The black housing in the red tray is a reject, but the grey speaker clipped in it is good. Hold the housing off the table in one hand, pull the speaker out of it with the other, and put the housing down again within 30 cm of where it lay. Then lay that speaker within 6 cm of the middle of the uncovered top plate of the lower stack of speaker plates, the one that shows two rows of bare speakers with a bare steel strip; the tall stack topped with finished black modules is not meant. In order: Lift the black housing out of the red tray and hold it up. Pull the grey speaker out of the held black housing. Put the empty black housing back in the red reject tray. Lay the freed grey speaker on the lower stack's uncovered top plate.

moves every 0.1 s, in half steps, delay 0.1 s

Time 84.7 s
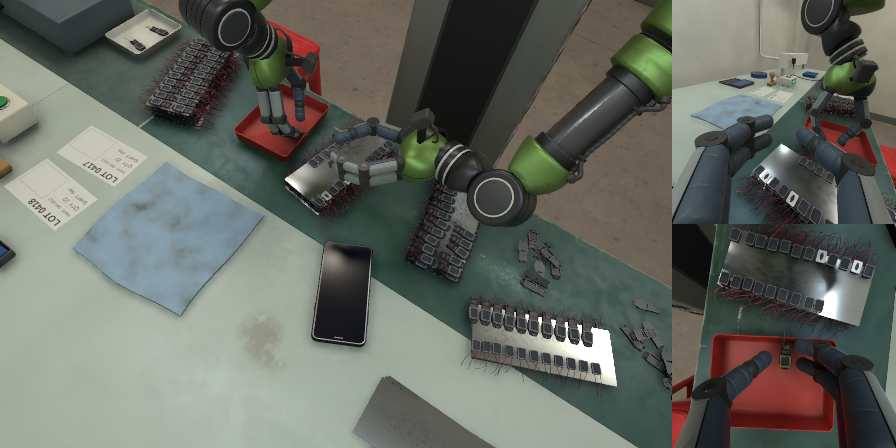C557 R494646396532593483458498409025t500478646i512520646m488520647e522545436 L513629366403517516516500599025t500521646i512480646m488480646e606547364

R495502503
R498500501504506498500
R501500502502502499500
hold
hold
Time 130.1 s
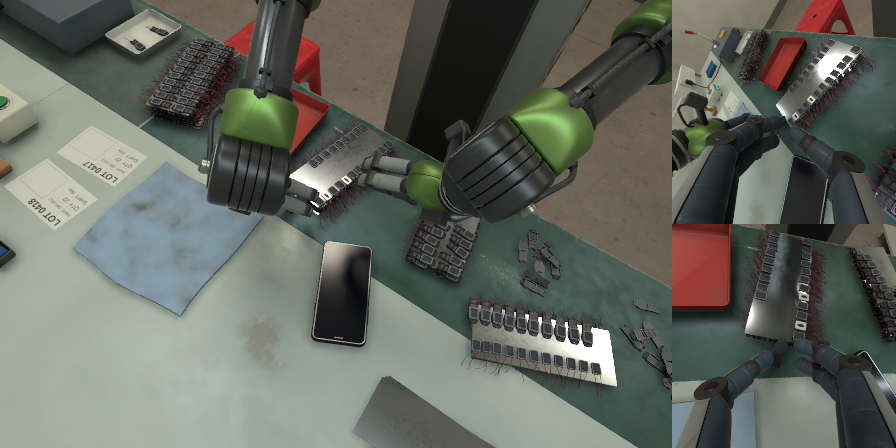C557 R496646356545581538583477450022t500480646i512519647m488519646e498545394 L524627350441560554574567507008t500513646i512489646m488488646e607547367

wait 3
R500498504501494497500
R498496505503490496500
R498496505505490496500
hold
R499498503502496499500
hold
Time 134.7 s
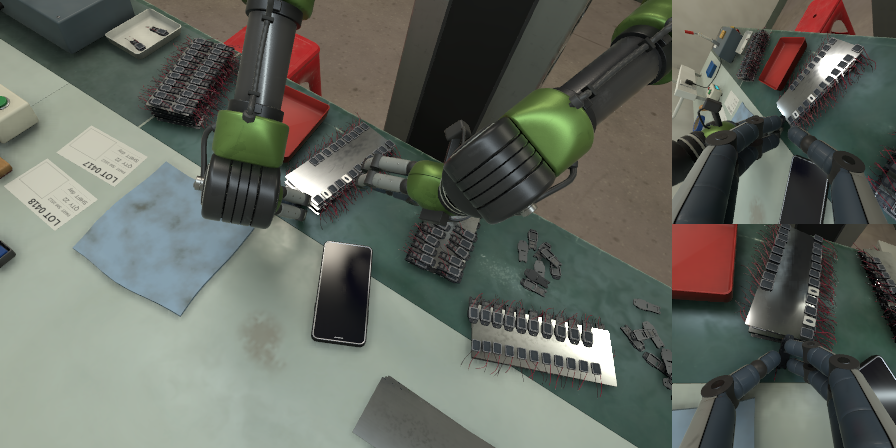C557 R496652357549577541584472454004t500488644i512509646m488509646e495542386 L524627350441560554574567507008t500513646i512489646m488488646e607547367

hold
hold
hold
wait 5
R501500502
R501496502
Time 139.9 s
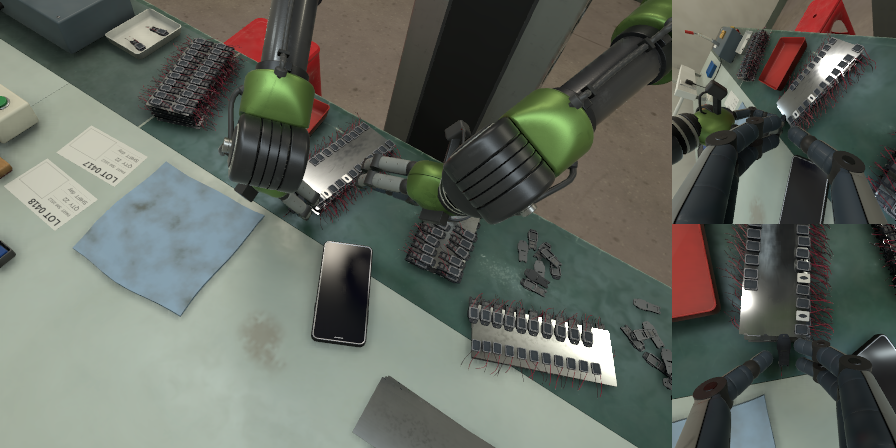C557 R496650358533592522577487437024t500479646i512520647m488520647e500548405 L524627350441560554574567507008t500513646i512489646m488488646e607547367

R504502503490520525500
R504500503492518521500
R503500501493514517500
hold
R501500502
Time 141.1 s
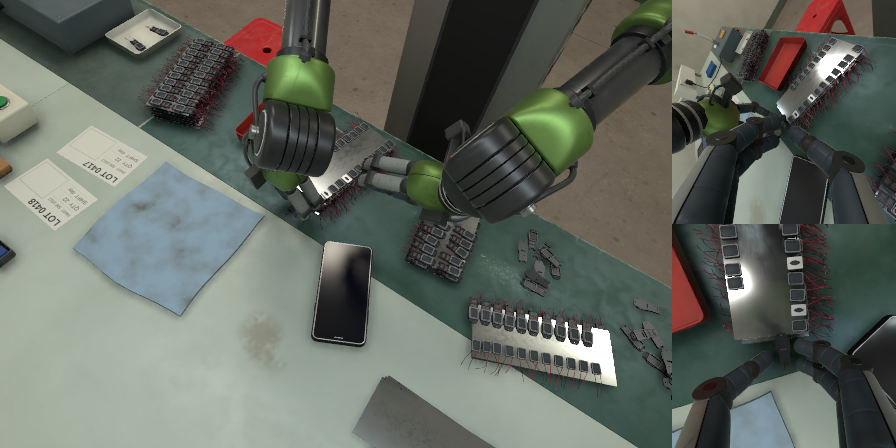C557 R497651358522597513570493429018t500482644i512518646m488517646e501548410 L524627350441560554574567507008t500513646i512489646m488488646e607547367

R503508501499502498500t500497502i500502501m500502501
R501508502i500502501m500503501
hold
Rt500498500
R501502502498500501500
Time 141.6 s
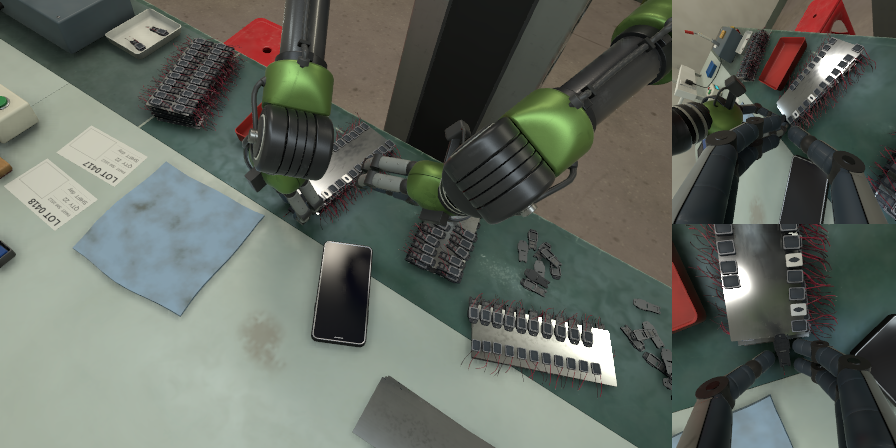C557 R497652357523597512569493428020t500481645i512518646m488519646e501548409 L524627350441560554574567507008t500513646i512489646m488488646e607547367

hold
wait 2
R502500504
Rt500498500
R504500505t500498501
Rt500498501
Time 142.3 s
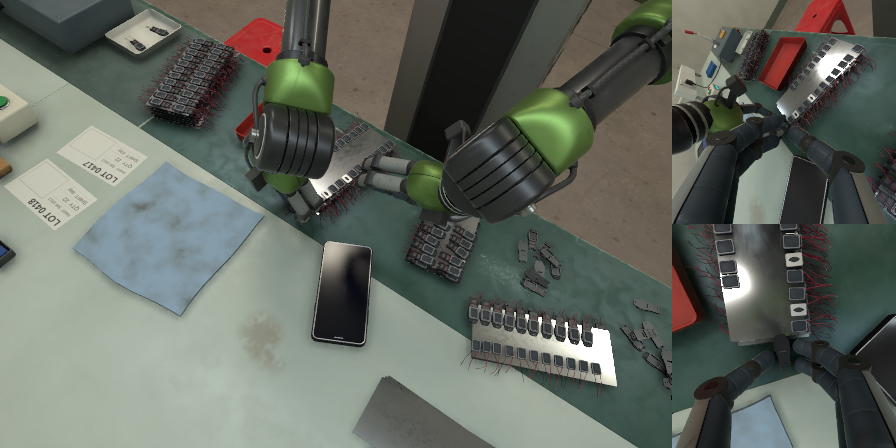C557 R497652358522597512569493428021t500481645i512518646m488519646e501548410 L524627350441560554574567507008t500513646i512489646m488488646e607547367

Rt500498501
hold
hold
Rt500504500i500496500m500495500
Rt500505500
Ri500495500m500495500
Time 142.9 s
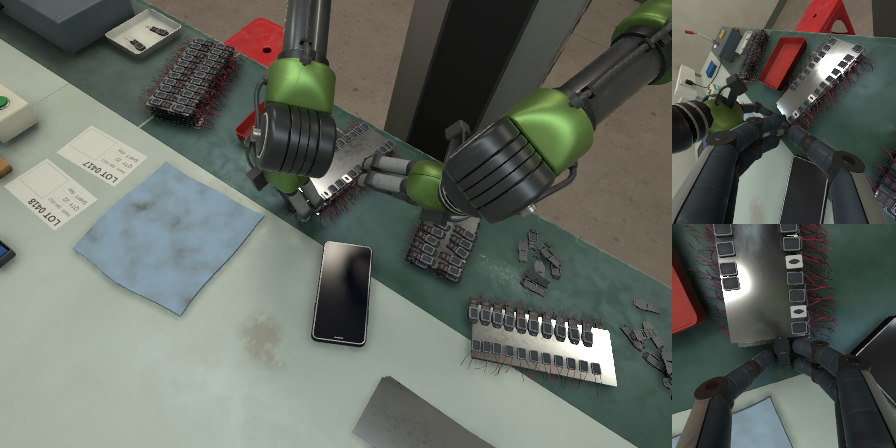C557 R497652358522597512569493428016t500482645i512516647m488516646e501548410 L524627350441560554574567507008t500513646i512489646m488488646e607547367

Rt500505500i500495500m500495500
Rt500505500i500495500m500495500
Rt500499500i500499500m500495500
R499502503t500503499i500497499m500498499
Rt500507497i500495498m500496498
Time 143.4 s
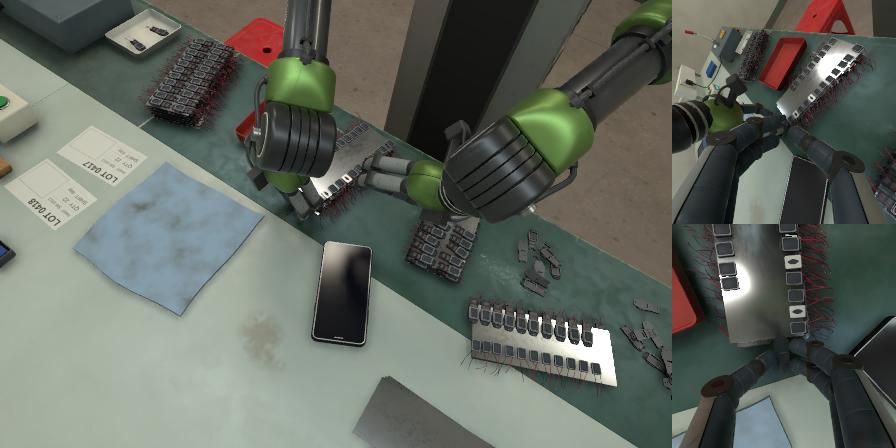C557 R497652358522597511569492428012t500484646i512514647m488513647e501548410 L524627350441560554574567507008t500513646i512489646m488488646e607547367

Rt500508497m500495498
Ri500494497m500494498
hold
Ri500493498
hold
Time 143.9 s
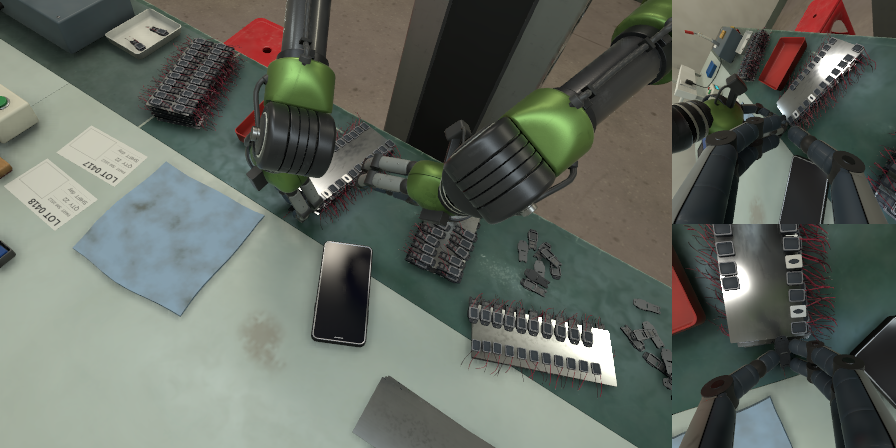C557 R497652358522597511569492428010t500486645i512514647m488513647e501548410 L524627350441560554574567507008t500513646i512489646m488488646e607547367

hold
R501498502
R500494500
R500490500
R500486500
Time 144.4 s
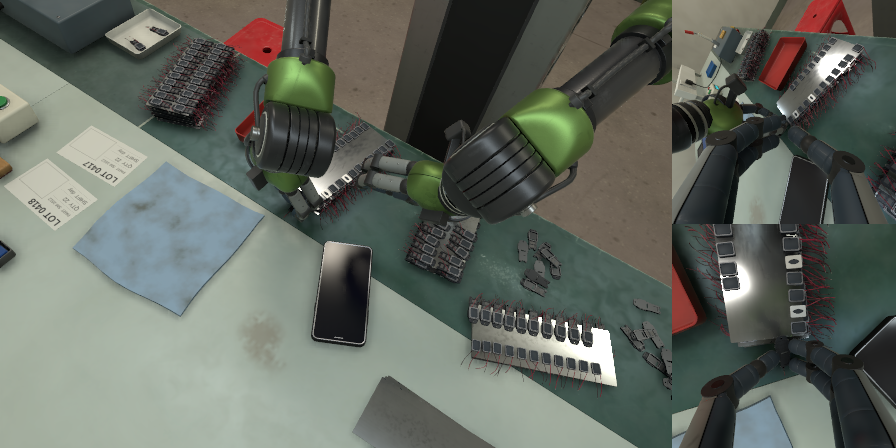C557 R497651358522597511569492428006t500488644i512512646m488510646e501548410 L524627350441560554574567507008t500513646i512489646m488488646e607547367

R500486500t500503499i500496498
R500486500
hold
hold
hold
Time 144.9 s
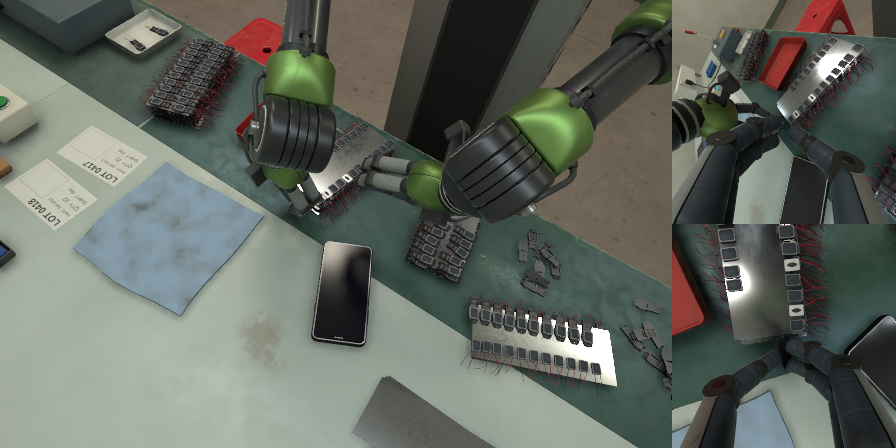C557 R497649357522597511569493428005t500489644i512511646m488510646e501548411 L524627350441560554574567507008t500513646i512489646m488488646e607547367

hold
R498490505m500496499
R498482510
R494476520496500502500
R491476533491498504500
R487482544482498509500
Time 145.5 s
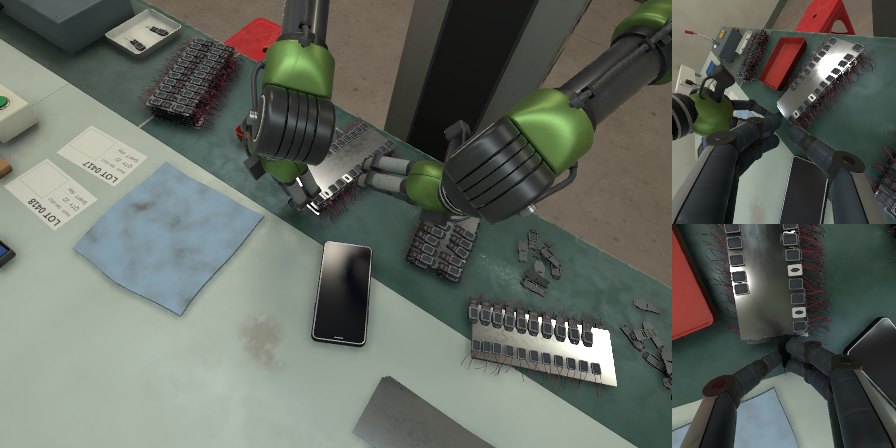C557 R496646360522597510570492429004t500489644i512511646m488510646e502549417 L524627350441560554574567507008t500513646i512489646m488488646e607547367

R486488553477498511500
R486492560473498513500
R485494562471498514500
R485494562469496515500
R485494562469496515500
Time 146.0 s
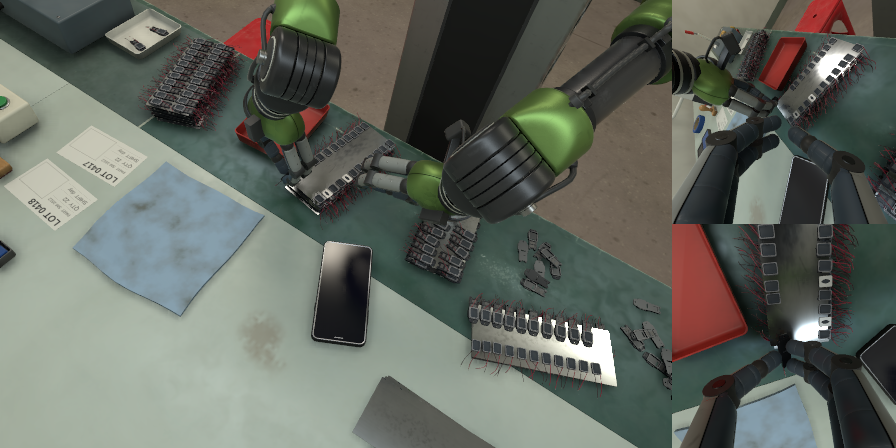C557 R493645370514599493572485432004t500489644i512511646m488510646e503547438 L524627350441560554574567507008t500513646i512489646m488488646e607547367

R485496562469498515500
R484496563469498515500i500496499m500496498
R484496563469498515500
R484496563469498515500
R485496562469496515500
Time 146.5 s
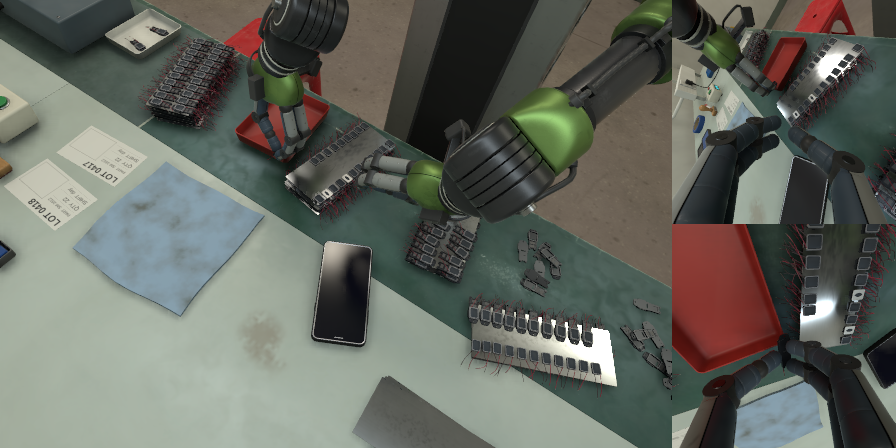C557 R489644382505596473575479437004t500489644i512511646m488509646e504540458 L524627350441560554574567507008t500513646i512489646m488488646e607547367

R486496560469496515500
R488502554473498513500
R488508545476498509500
R492518530
R495524518491500504500
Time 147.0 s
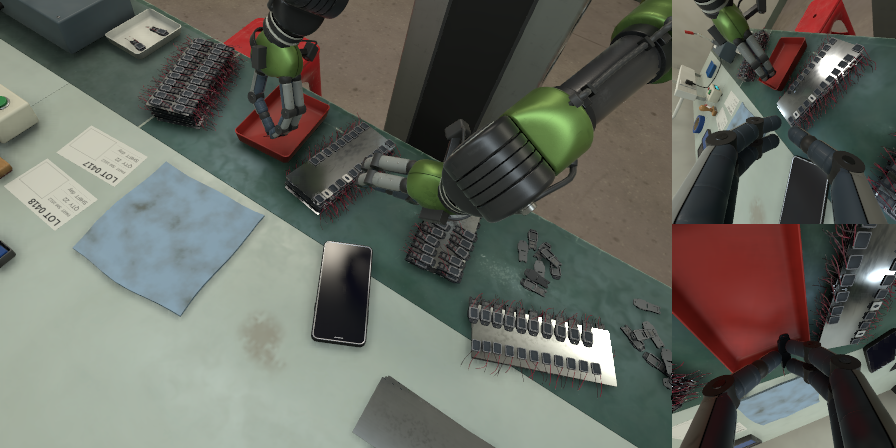C557 R486645391498590457577474442004t500489644i512511646m488509646e504533470 L524627350441560554574567507008t500513646i512489646m488488646e607547367

R499528507
R499526503 L502500499
R500518500
hold
hold
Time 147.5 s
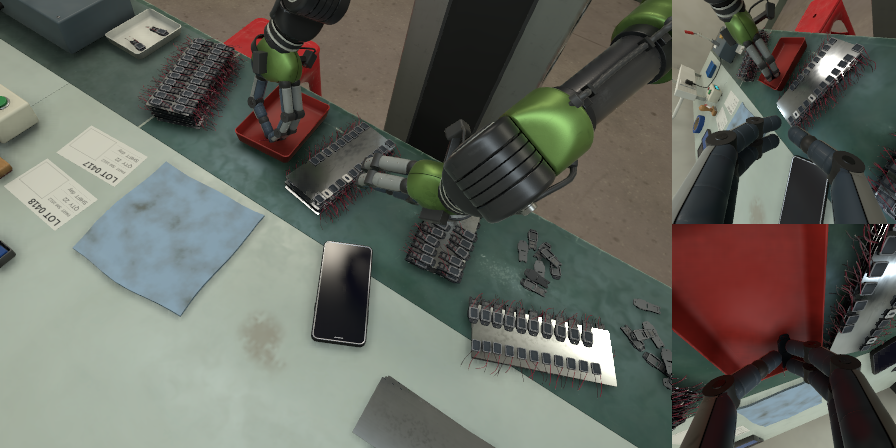C557 R486649392497589455578474443004t500489644i512511646m488509646e502534468 L524627350441560554574567507008t500513646i512489646m488488646e607547367

hold
hold
R498500496
R497502495
R497504493
hold
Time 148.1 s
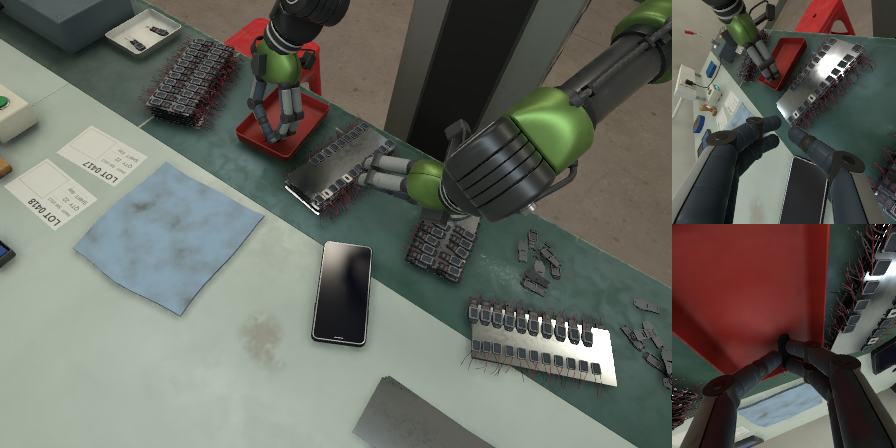C557 R486649392497589455578474442004t500489644i512511646m488509646e504535468 L524627350441560554574567507008t500513646i512489646m488488646e607547367

R499504498
R499504498
hold
hold
hold
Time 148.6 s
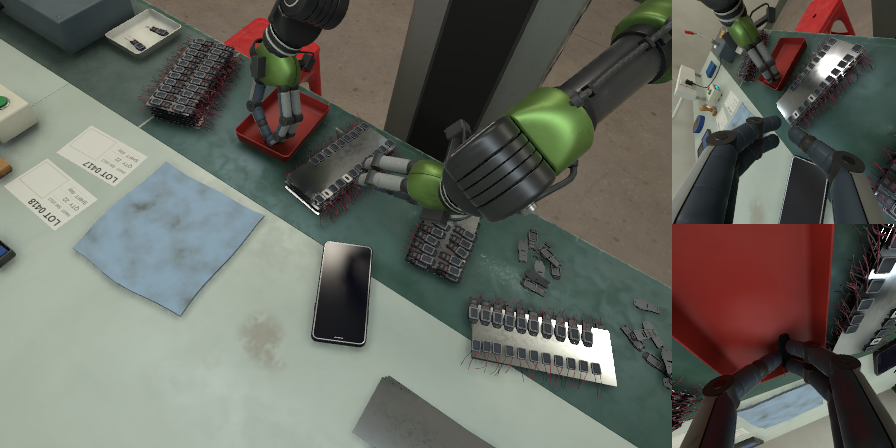C557 R485650391497589455578474442004t500489644i512511646m488509645e505535467 L524627350441560554574567507008t500513646i512489646m488488646e607547367

hold
hold
R501502497
hold
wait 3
R501502497
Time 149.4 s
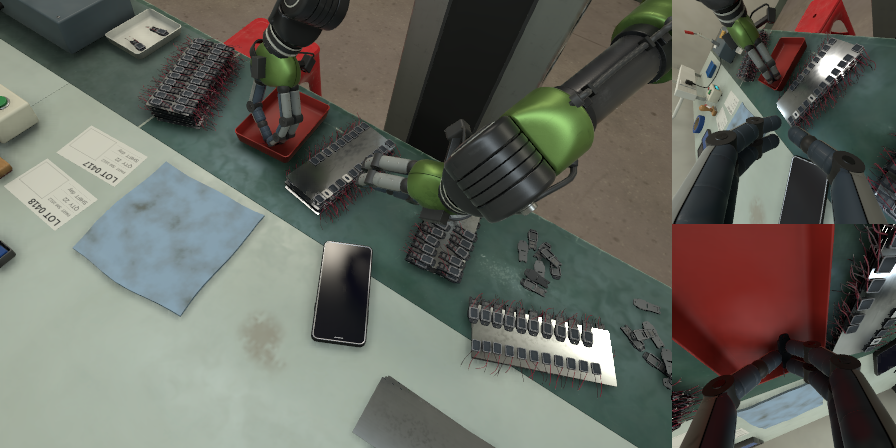C557 R485650391497589455578474442004t500489644i512510646m488509645e505535467 L524627350441560554574567507008t500513646i512489646m488488646e607547367

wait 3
Rt500501500i500498499m500498499
Rt500501500i500501500m500500501
Rt500499500i500502500m500502500
R499500498t500497500i500503500m500503500
Rt500496500i500504500m500505500
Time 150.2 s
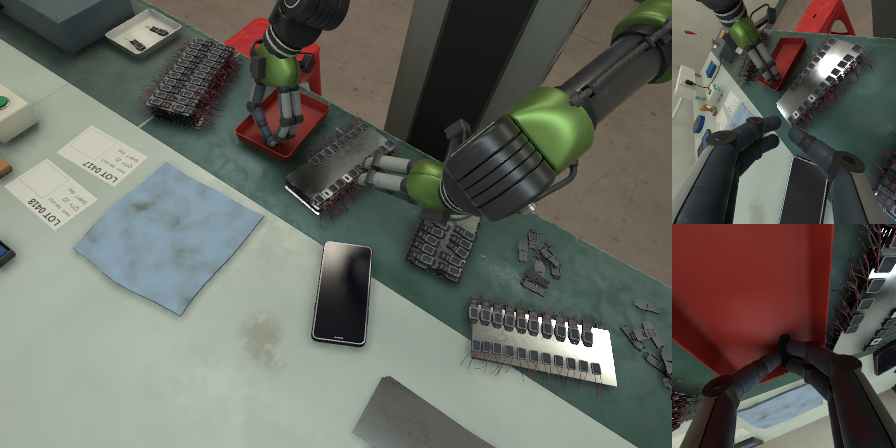C557 R485650391497589455578474443007t500487644i512512646m488510645e504535467 L524627350441560554574567507008t500513646i512489646m488488646e607547367

Rt500494500i500506500m500507500
R500500500t500495501m500506501
Ri500504500m500505501
Rt500498501
hold
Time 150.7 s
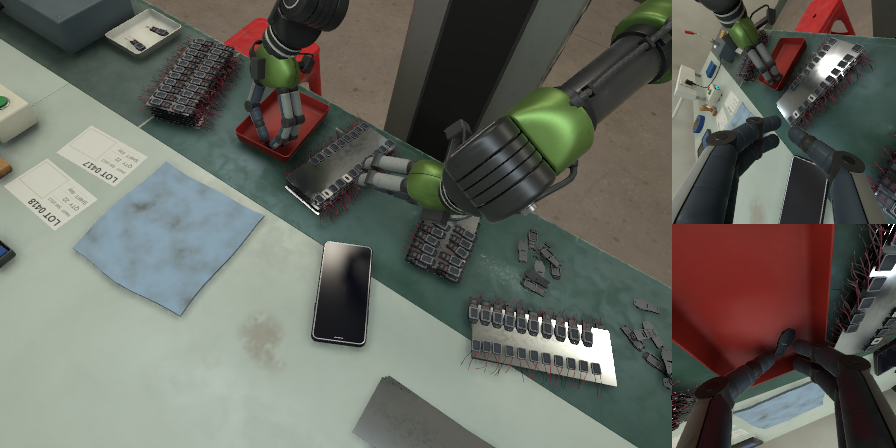C557 R485650391497589455578474443020t500481645i512519646m488518646e505535467 L524627350441560554574567507008t500513646i512489646m488488646e607547367

Rt500498500
hold
Rt500497500
Rt500497501
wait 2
R502500499502504499500t500501500i500499500m500499500
R502498499505508497500t500507497i500494498m500494498
R504494498511516495500t500515494i500488496m500488496
R506490499514524493500t500519491i500485494m500485494
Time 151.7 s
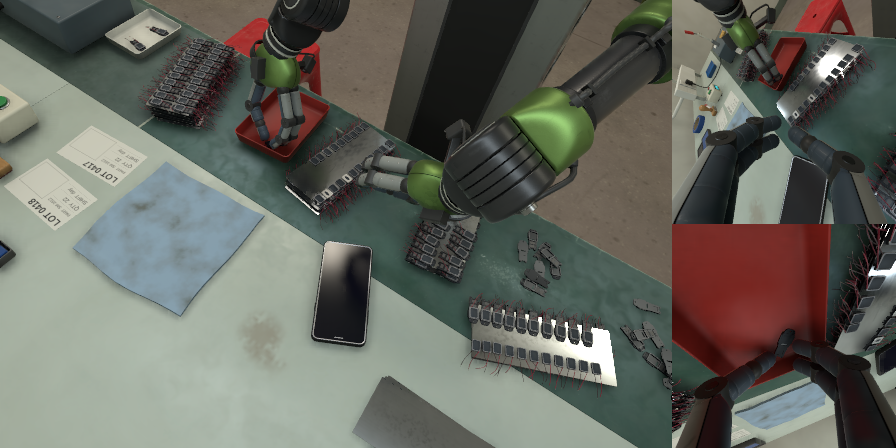C557 R485650391496590457575475439009t500487642i512513645m488513645e504536466 L524627350441560554574567507008t500513646i512489646m488488646e607547367

R506490499519530493500t500514494i500488496m500488496
R509492500521532492500t500489506i500508504m500508504
R508494498523534492500t500487507
R509498500523534492500t500488506
R508500498524534491500
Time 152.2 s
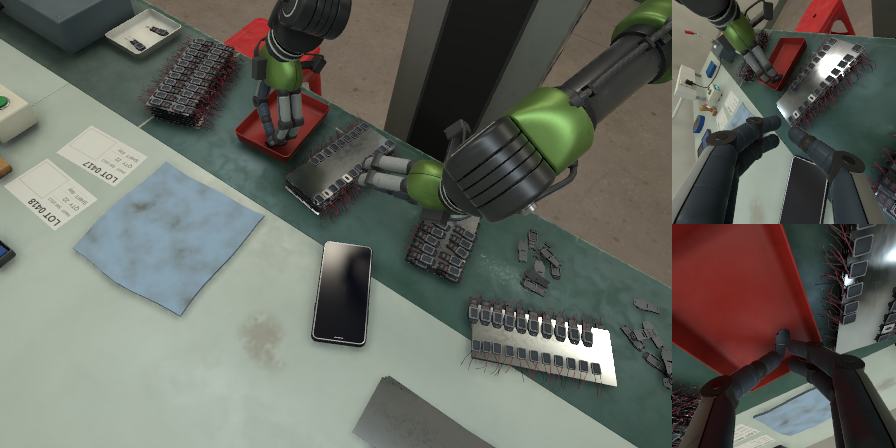C557 R487649391493595471559481422012t500485645i512515646m488514646e503538461 L524627350441560554574567507008t500513646i512489646m488488646e607547367

R509502500523534492500i500501500
R508502498523534492500
R507502501521532492500
R504502500518526491500
R504500500513520494500
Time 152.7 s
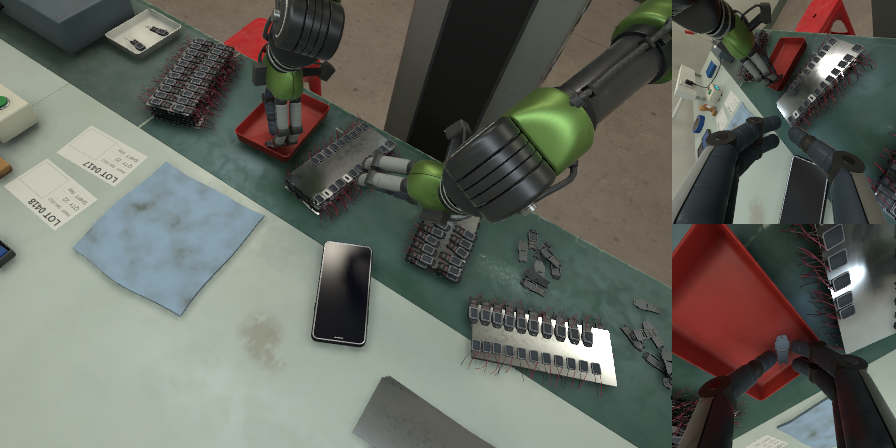C557 R488649392494599487539490409015t500483646i512516646m488516647e505542453 L524627350441560554574567507008t500513646i512489646m488488646e607547367

R503500501509512496500
hold
hold
hold
hold
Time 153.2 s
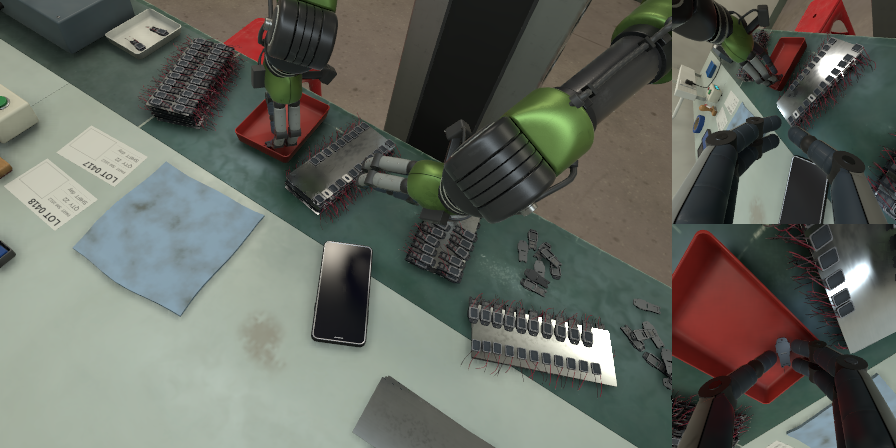C557 R488650392495599491534493406015t500483646i512516646m488516647e505543450 L524627350441560554574567507008t500513646i512489646m488488646e607547367

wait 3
R501500502
hold
hold
R500504500
R500506500
R500510500501500502500
R500510500503500501500
hold
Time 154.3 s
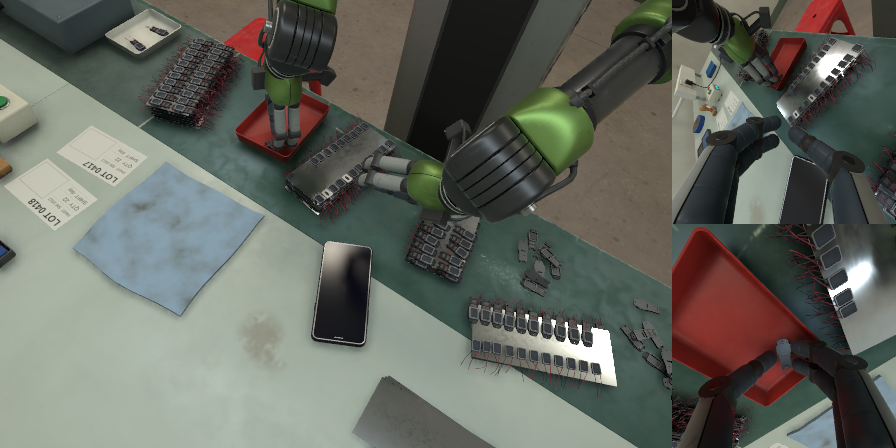C557 R488651392494599491534494406015t500483646i512516646m488516647e505543449 L524627350441560554574567507008t500513646i512489646m488488646e607547367

R500504500
hold
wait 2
Rt500505500i500496500m500495500
hold
Rt500506500i500496500m500495500
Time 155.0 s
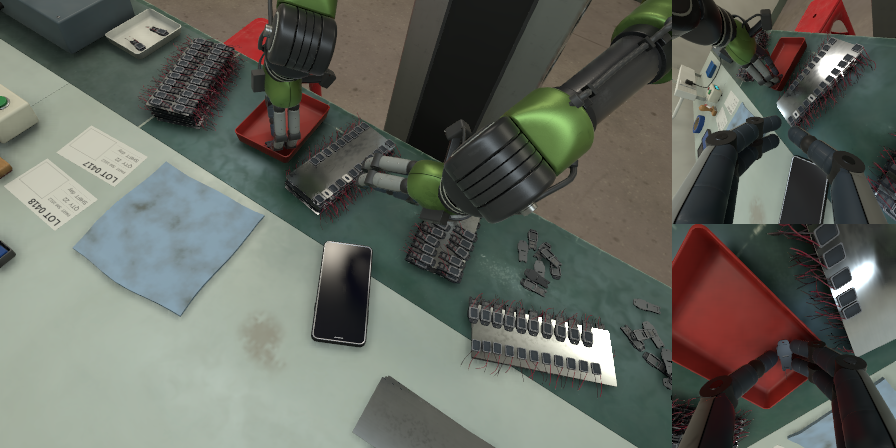C557 R488651392495600492534494406009t500487646i512513646m488513647e505544449 L524627350441560554574567507008t500513646i512489646m488488646e607547367

Rt500505500i500496500m500495500
Rt500502499i500499500m500498499
Rt500504498i500497499m500496498
Rt500508497i500494498m500494498
hold
hold
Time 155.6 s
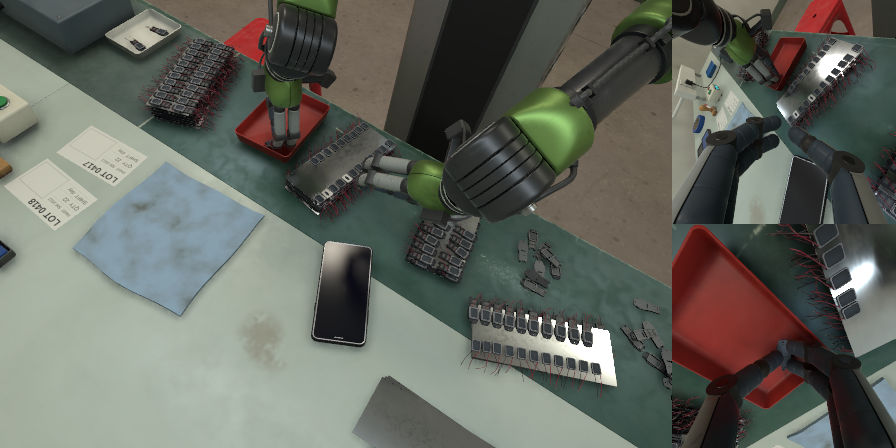C557 R488651392495600492534494406000t500492644i512510646m488509646e505544449 L524627350441560554574567507008t500513646i512489646m488488646e607547367

hold
R501502502499500503500
R504500503498500505500
R504498505497500508500
R506498504495500509500
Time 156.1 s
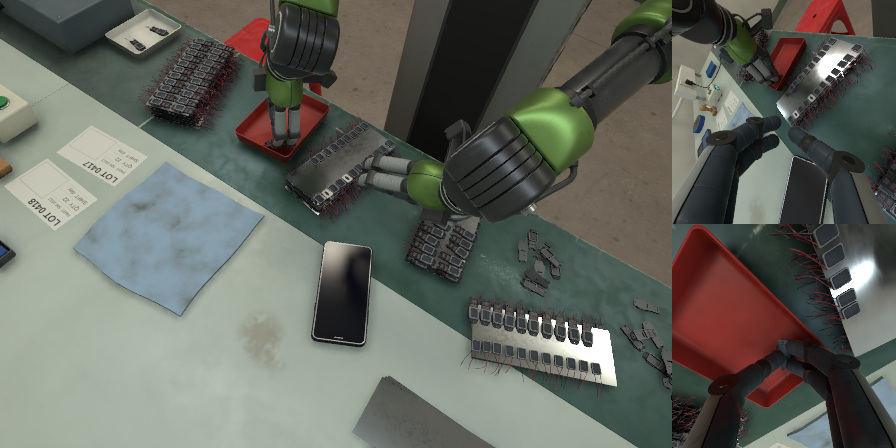C557 R488651392492599491534494406000t500492645i512510646m488509646e504543449 L524627350441560554574567507008t500513646i512489646m488488646e607547367

R506496504496500511500
R506496504496500511500
R506496504496498511500
R504496505495496509500
R504498503494490510500
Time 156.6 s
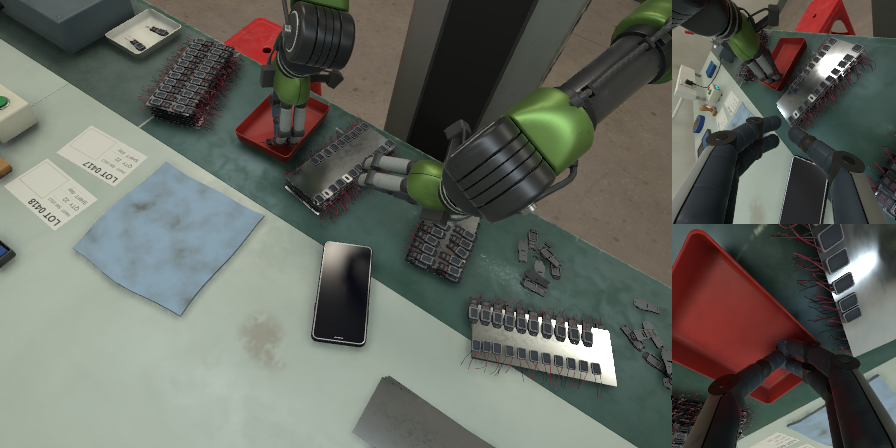C557 R489650393485598488536494407000t500492645i512510646m488508646e500543451 L524627350441560554574567507008t500513646i512489646m488488646e607547367

R502498504492484511500
R500498504492476511500
R498498505490472511500
R498500505488470512500
R498500505488468512500
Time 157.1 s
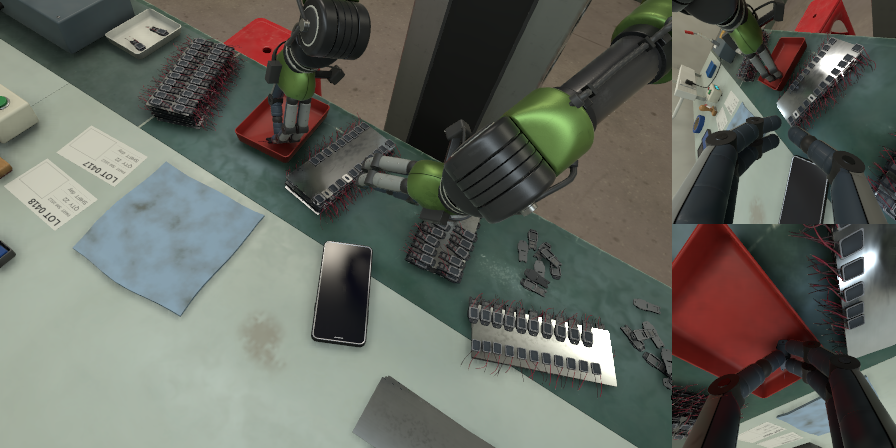C557 R489650393481596480549492413000t500492645i512510646m488508646e493541454 L524627350441560554574567507008t500513646i512489646m488488646e607547367

R498500505488468512500
R498498505488468512500
R499498503486468513500
R498498505487468515500
R498500505487468515500
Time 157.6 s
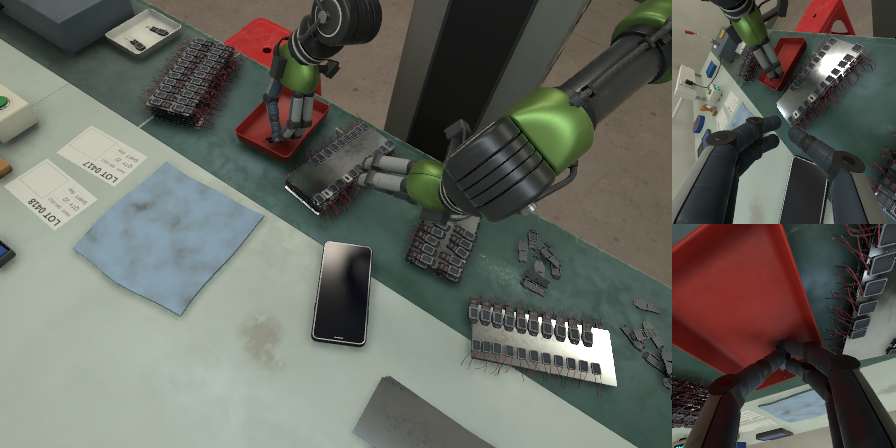C557 R488650394478592467568490427000t500492645i512510646m488508646e481539454 L524627350441560554574567507008t500513646i512489646m488488646e607547367

R498500505489468514500
R498500505490472511500
R499500503491476509500
R499500503494482507500
R501500502496486506500
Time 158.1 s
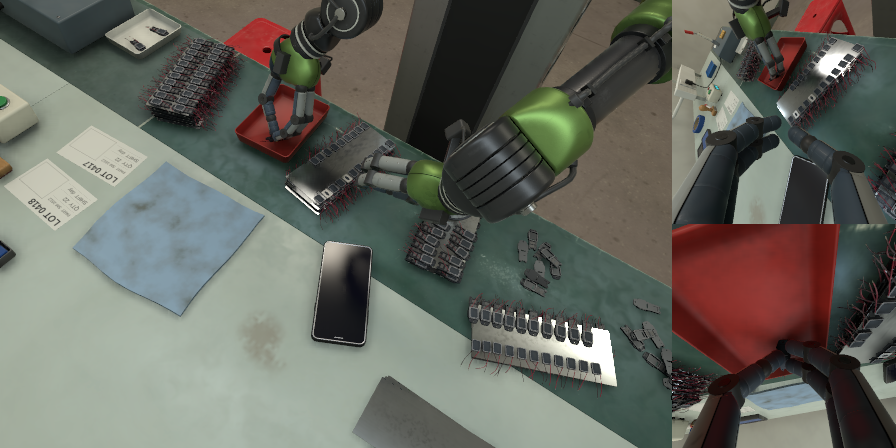C557 R488650394478588457581492442000t500492645i512510646m488508646e468538446 L524627350441560554574567507008t500513646i512489646m488488646e607547367

R501498502497492504500
hold
R500498500
hold
hold
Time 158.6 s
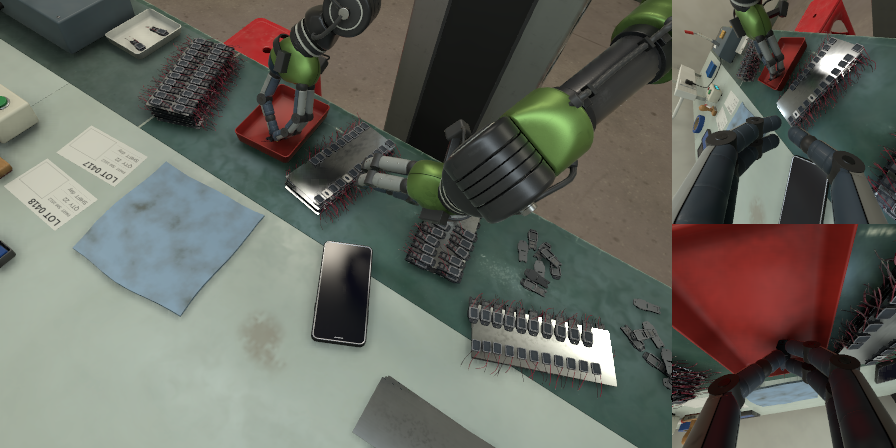C557 R488650394478587455583492444000t500492645i512510646m488508646e465538443 L524627350441560554574567507008t500513646i512489646m488488646e607547367

hold
R502500499501500502500
R501500497503500501500
R500500496505500502500
R498500496505500502500
R498500496505500502500
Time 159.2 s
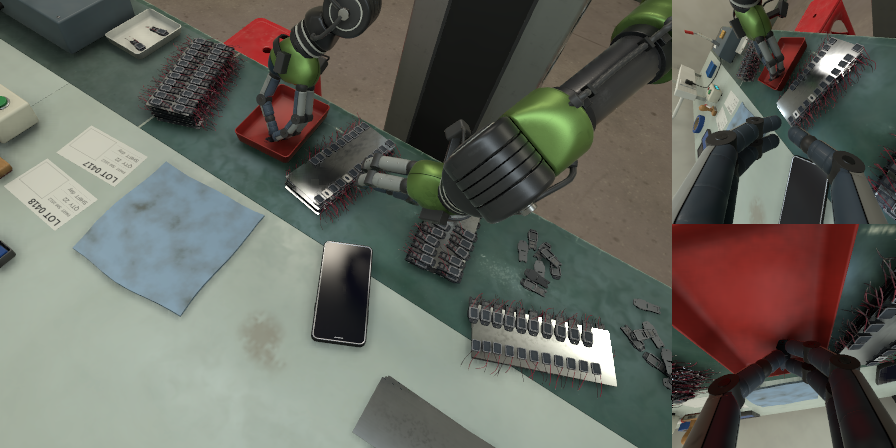C557 R488650394478587457583494444000t500492645i512510646m488508646e468538445 L524627350441560554574567507008t500513646i512489646m488488646e607547367

R498500496505498502500
R498500496
R498500496504500503500
R498502496504500503500
hold
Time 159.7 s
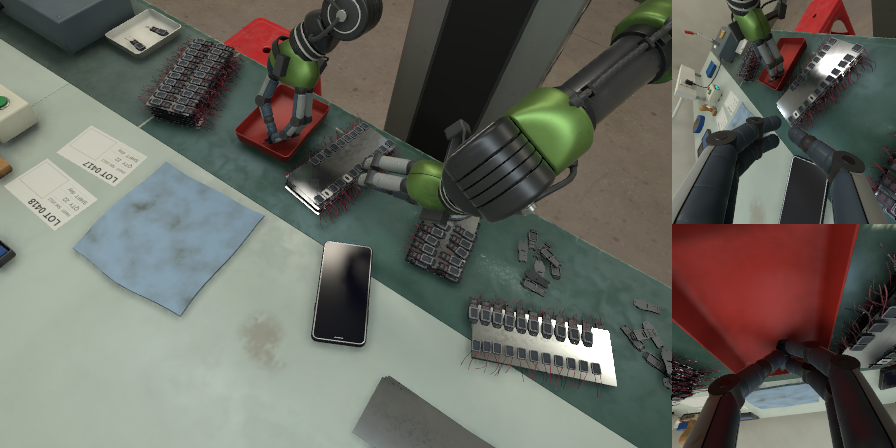C557 R487650393477588459583496445000t500492645i512510646m488508646e471539447 L524627350441560554574567507008t500513646i512489646m488488646e607547367

R499502498
hold
hold
hold
hold
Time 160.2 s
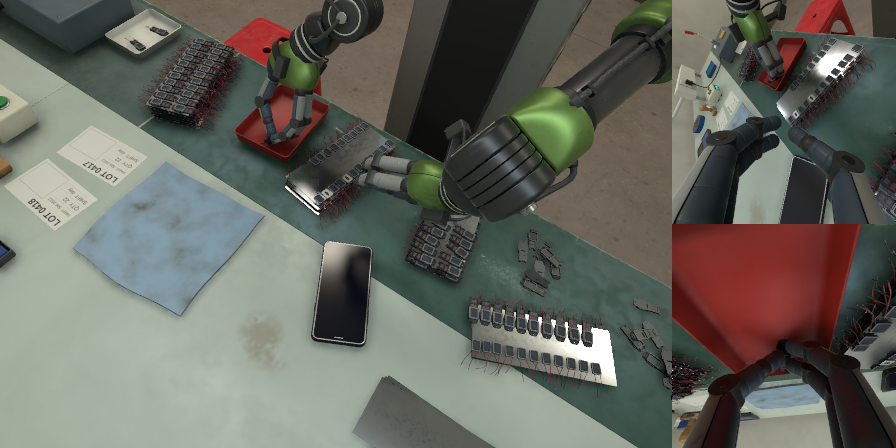C557 R487650393476589460583497445000t500492645i512510646m488508646e472539448 L524627350441560554574567507008t500513646i512489646m488488646e607547367

Rt500500499i500499499m500500499
Rt500493500i500504500m500506500
Rt500488500i500508500m500510500
Rt500488501i500508501m500511501
hold
Rm500503500
